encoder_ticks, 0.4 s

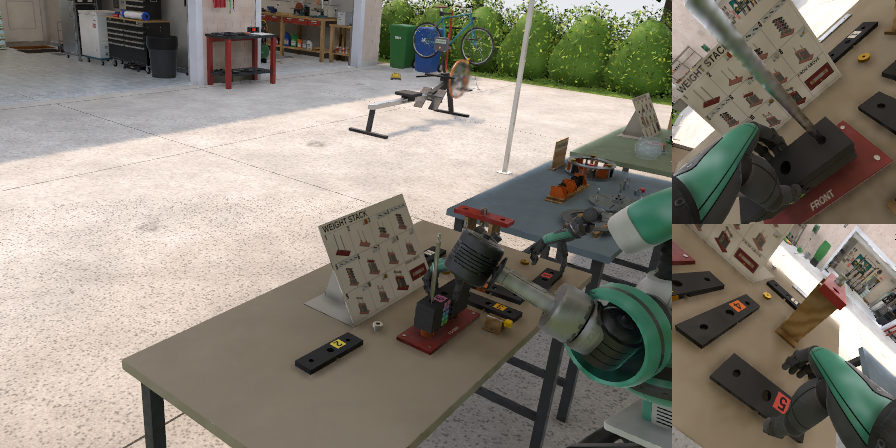R joints 97 67 -89 73 103 -51 -20, 627 -416 70, -1 3 -100, 93 37 0, 75, tips 15 2 125, 21 92 126, 4 93 126, -12 93 122, -28 94 107. L joints 127 31 -119 98 72 -63 84, 603 94 113, -1 -2 -100, -98 -17 2, 50, tips 15 -14 125, 21 -79 126, 5 -78 125, -12 -77 122, -28 -75 109. Torso joints 186. Base. Camera -435 1266 907, 74 -56 -37, -58 -81 5
3149,2810,1033,2878,3220,1465,1816,75,15,2,125,21,92,126,4,93,126,-12,93,122,-28,94,107,3489,2404,694,3167,2871,1335,3000,50,15,-14,125,21,-79,126,5,-78,125,-12,-77,122,-28,-75,109,186,0,0,2048

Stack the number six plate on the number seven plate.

3150,2811,1034,2878,3220,1465,1816,75,15,2,125,21,92,126,4,93,126,-12,93,122,-28,94,108,3488,2403,694,3168,2871,1334,3001,52,15,-13,125,21,-80,126,5,-79,125,-12,-78,122,-28,-77,109,186,0,0,2048
